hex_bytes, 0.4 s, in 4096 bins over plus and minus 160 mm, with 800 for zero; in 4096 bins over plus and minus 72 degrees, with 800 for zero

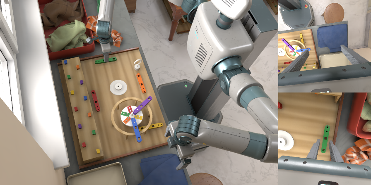R -93 1406 956, 1 100 0, -25 0 97, 36. L 219 1098 313, 0 100 0, 29 0 -96, 128. Base. Camera 1465, 7 89 46, 100 -7 0

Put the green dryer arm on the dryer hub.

807806831800800800B7E7FF805802800800800000800800800
